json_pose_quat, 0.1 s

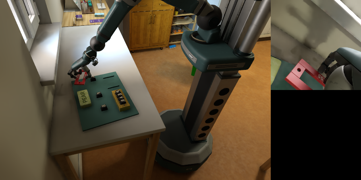R 720 -6 857, 1 5 -100, 100 -10 0, 30, tips 16 16 108, 16 78 108, 6 44 66. Camera 542 796 1479, -12 -73 -67, -99 14 3
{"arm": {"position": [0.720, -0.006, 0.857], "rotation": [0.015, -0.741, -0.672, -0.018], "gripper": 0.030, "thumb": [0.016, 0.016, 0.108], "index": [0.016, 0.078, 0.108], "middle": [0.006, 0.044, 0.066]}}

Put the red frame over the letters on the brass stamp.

{"arm": {"position": [0.720, -0.006, 0.867], "rotation": [0.016, -0.740, -0.672, -0.017], "gripper": 0.016, "thumb": [0.016, 0.024, 0.106], "index": [0.017, 0.070, 0.106], "middle": [0.006, 0.045, 0.064]}}
